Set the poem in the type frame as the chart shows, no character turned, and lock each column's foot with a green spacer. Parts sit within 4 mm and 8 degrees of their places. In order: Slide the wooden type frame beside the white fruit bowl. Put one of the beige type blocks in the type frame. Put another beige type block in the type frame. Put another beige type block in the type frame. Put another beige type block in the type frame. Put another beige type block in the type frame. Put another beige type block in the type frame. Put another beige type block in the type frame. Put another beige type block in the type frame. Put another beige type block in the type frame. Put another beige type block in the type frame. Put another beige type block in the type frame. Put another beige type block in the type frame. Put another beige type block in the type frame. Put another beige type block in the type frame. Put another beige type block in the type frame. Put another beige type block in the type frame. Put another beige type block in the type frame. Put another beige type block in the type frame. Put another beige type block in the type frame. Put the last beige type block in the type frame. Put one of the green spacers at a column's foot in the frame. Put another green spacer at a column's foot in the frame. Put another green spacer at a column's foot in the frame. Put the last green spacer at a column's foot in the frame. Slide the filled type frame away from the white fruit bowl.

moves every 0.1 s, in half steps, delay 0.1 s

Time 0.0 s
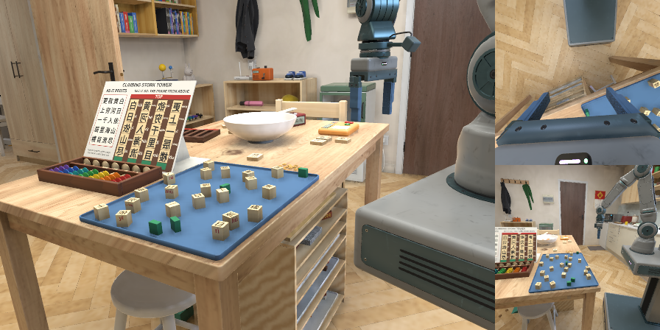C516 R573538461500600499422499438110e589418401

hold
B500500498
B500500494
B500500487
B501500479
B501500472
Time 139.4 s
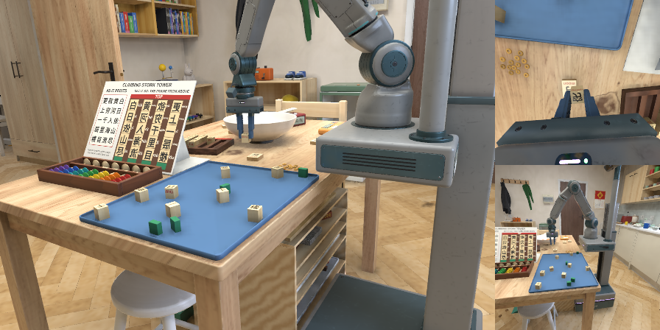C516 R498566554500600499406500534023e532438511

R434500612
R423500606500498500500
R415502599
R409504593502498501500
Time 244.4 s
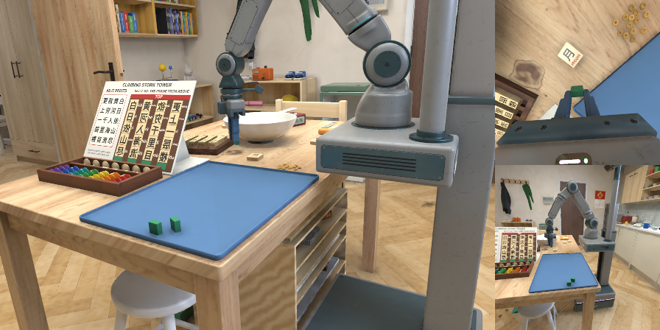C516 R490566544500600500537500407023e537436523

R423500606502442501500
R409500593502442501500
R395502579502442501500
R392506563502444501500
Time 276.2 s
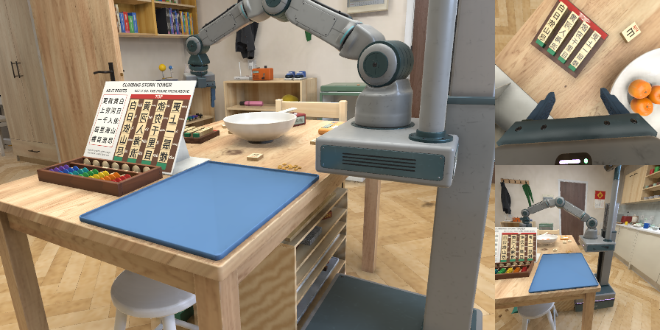C516 R458545610494599515594500535088e534461559

R592448452491500497500
R589464454491500497500
R574480461491500497500
R553490472493500495500
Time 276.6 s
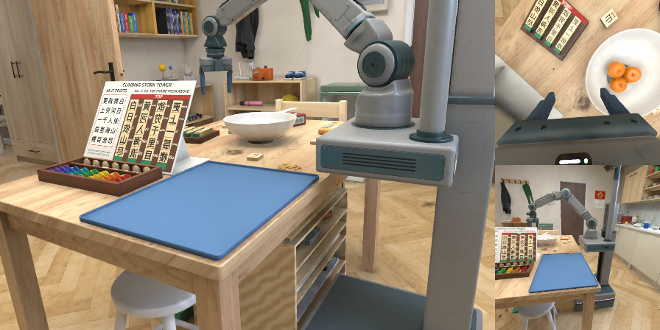C516 R476533601496599510594501535088e548443554

R529498485
hold
hold
hold
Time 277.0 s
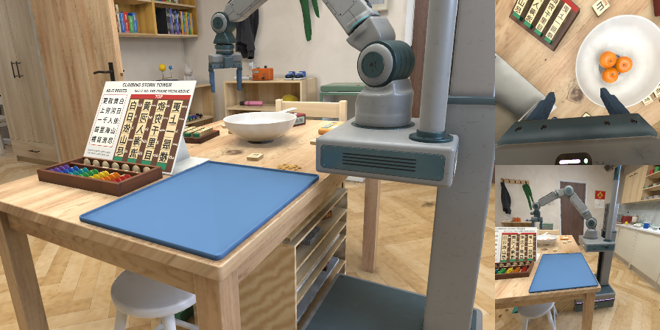C516 R483532597498600507594500535088e553438552

hold
hold
hold
hold
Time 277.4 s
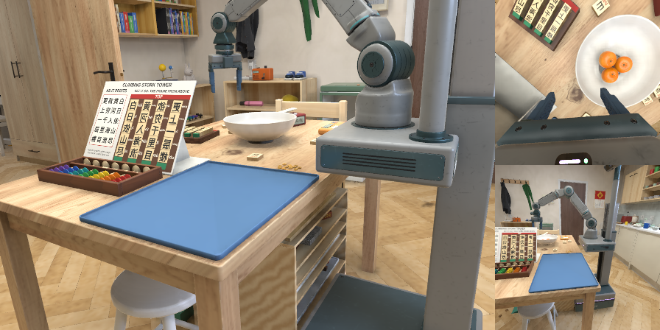C516 R483532597498600507594500535088e553438552

hold
hold
hold
hold
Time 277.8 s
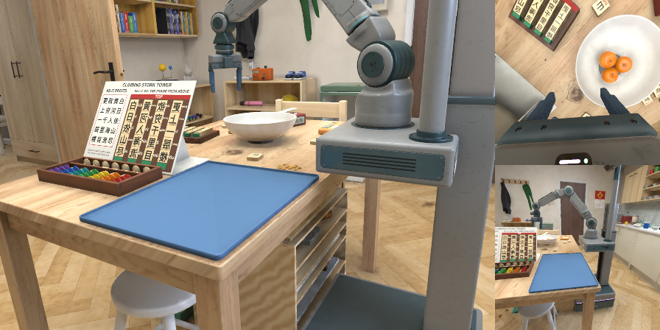C516 R483532597498600507594500535088e553438552

done
